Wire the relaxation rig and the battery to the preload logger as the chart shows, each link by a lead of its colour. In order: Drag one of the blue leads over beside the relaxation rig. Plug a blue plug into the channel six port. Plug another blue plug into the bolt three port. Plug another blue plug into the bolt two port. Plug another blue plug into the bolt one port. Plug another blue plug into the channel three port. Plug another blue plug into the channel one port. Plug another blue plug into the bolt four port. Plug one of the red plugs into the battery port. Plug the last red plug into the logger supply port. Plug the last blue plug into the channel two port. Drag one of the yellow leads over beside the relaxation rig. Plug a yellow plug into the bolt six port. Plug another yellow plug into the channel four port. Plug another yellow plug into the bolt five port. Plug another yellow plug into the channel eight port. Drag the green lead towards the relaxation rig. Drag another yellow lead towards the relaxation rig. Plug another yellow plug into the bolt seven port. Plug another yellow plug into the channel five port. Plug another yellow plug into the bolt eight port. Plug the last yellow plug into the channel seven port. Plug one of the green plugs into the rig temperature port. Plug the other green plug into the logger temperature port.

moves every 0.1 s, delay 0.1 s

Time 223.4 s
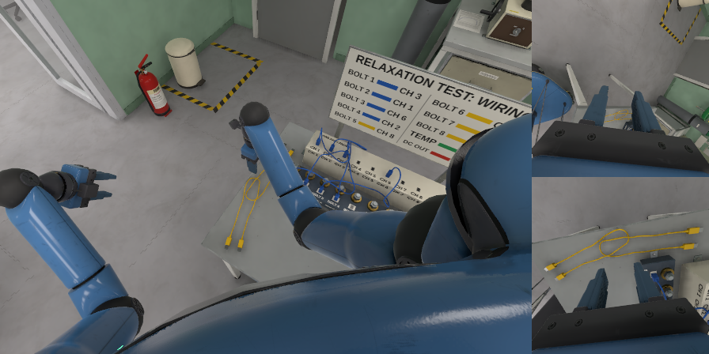C560 R493685368500600500551500586044e528645299 L392659335516586548527449582040e425648252 E479560

B490516500
B485524499
B483527499
B484525500
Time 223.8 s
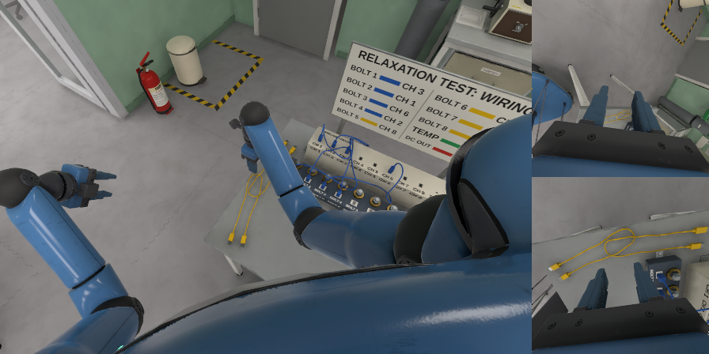C561 R492685367500600499551501586044e527645297 L391659335515586548527450582040e424647250 E479560

B488517500
hold
hold
hold
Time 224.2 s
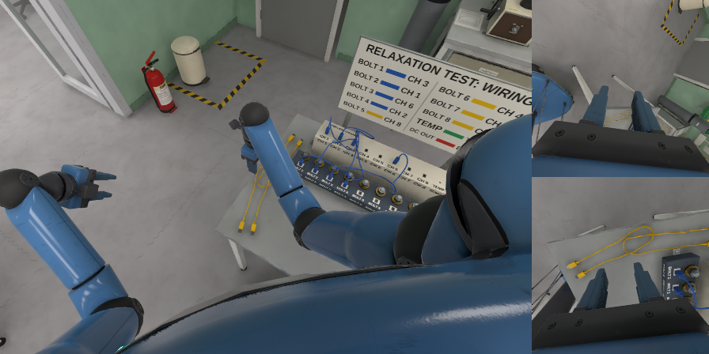C560 R494684369501600500551499586044e531645302 L393659337516586549527448581040e428648255 E479560

hold
hold
hold
hold
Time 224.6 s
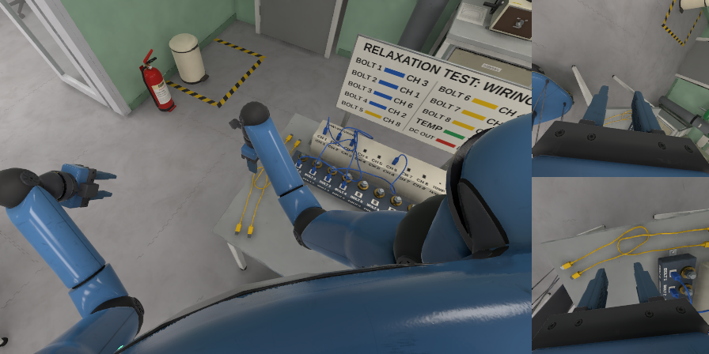C560 R492685367500600499551501586044e527645297 L391659335515586548527450582040e424647250 E479560

hold
hold
hold
E498499
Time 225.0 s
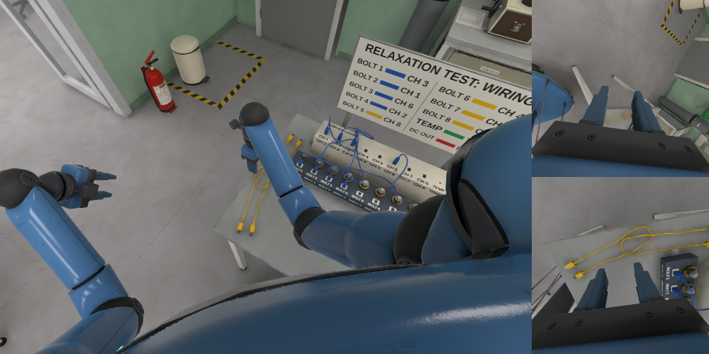C560 R493685368500600500551500586044e529645299 L392659336516586549527449582040e426648253 E479560

E481496
E458491
E441487
E446488
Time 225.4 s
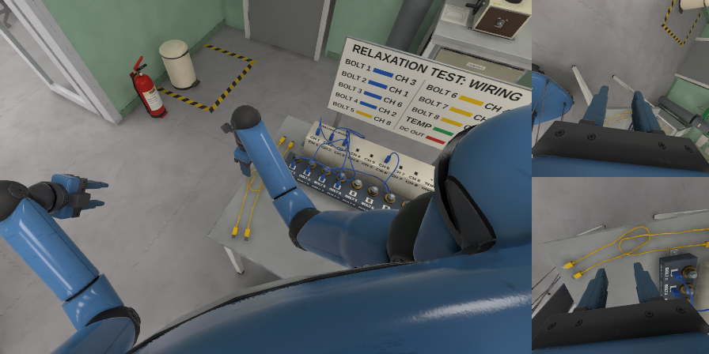C559 R483685366500600500545500589044e524645300 L385659327512586549521449583040e424648246 E475559

hold
hold
hold
hold
